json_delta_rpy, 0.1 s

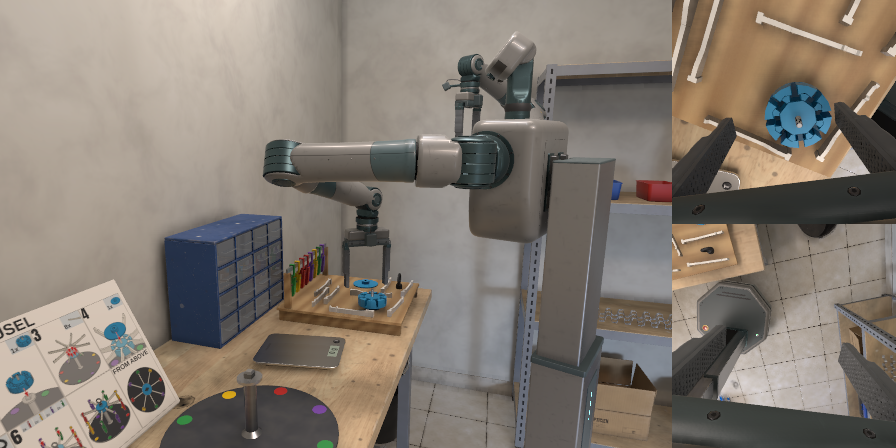R 337 -354 548, 0 0 -100, 0 -100 0, 128. L 432 127 128, 0 0 -100, -59 -81 0, 112. Base. Camera -336 1221 571, 62 -76 -19, -78 -63 0

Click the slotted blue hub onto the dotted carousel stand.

{"left": {"position": {"x": -1.7, "y": -0.8, "z": -0.1}}}
